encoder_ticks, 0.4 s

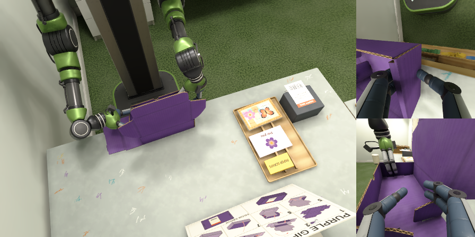R joints 6 10 56 63 -107 -32, 491 -37 73, 33 92 -21, 94 -30 18, 33, tips 0 -25 145, 12 24 146, -12 25 146. L joints -5 -8 99 -16 -82 -84, 450 163 28, 17 -43 -89, 9 90 -42, 4, tips 0 10 141, 12 -12 144, -12 -11 145. Torso joints 701. Base. Camera 1008 31 974, -47 7 -88, 29 95 -8
2118,2167,2690,2769,825,1687,33,0,-25,145,12,24,146,-12,25,146,1994,1954,3179,1869,1120,1097,4,0,10,141,12,-12,144,-12,-11,145,701,0,0,2048

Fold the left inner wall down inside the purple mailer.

2119,2174,2670,2771,828,1676,33,0,-25,145,12,24,146,-12,24,147,2004,1956,3178,1887,1124,1083,0,0,-10,131,12,1,139,-12,10,135,701,0,0,2048
